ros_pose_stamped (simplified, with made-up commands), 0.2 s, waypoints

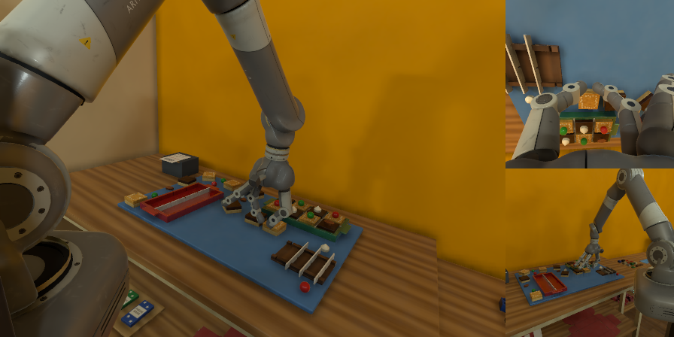R 451 -350 78, 3 4 -100, 64 77 5, 8, tips 0 -17 175, 30 122 160, 0 15 178, -30 122 160. Base. Camera -200 -232 437, 94 -10 -32, -8 -99 9
pose: {position: {x: 0.4509, y: -0.3496, z: 0.0781}, orientation: {x: 0.339, y: 0.940, z: 0.025, w: 0.008}}
gripper: {position: 0.0084}
thumb: {thumb_x: 0.0000, thumb_y: -0.0171, thumb_z: 0.1755}
index: {index_x: 0.0303, index_y: 0.1218, index_z: 0.1596}
middle: {middle_x: 0.0000, middle_y: 0.0146, middle_z: 0.1781}
ring: {ring_x: -0.0303, ring_y: 0.1218, ring_z: 0.1596}
base: {forward: 0.0000, left: 0.0000, turn_left: 0.000}

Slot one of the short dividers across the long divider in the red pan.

pose: {position: {x: 0.4159, y: -0.3921, z: 0.0771}, orientation: {x: 0.340, y: 0.940, z: 0.020, w: 0.004}}
gripper: {position: 0.0086}
thumb: {thumb_x: 0.0000, thumb_y: -0.0167, thumb_z: 0.1755}
index: {index_x: 0.0303, index_y: 0.1252, index_z: 0.1563}
middle: {middle_x: 0.0000, middle_y: 0.0142, middle_z: 0.1781}
ring: {ring_x: -0.0303, ring_y: 0.1252, ring_z: 0.1563}
base: {forward: 0.0001, left: 0.0000, turn_left: -0.001}
